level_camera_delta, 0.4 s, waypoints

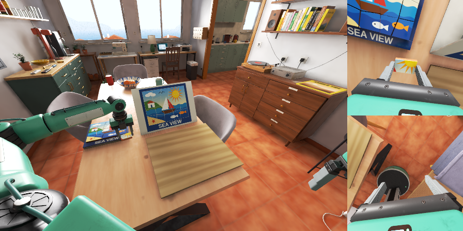R 414 327 131, 0 100 0, 91 0 -41, 110. L -276 507 520, 0 100 0, 92 0 39, 59. Base. Camera 580, 0 58 82, 100 0 0

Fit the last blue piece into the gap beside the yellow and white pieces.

R500500500 L397512607500503500486 B500500500
